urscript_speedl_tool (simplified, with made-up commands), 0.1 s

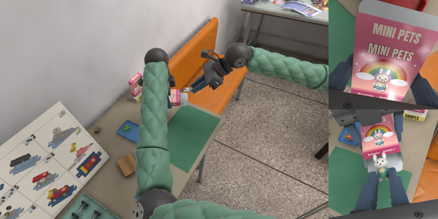R 86 584 621, -69 73 4, 2 -3 100, 18. L -22 644 626, 17 98 2, 2 -2 100, 78. Base. Camera 764, -5 75 66, 100 7 0

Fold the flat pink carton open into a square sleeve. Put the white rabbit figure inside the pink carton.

right: speedl(in_tool([-0.036, 0.004, 0.032, -0.01, 0.04, -0.01]), a=5)
right: rq_move(217)
left: speedl(in_tool([0.000, 0.000, 0.000, 0.00, 0.00, 0.00]), a=5)
left: rq_move(79)
set_base([0.000, 0.000, 0.00])
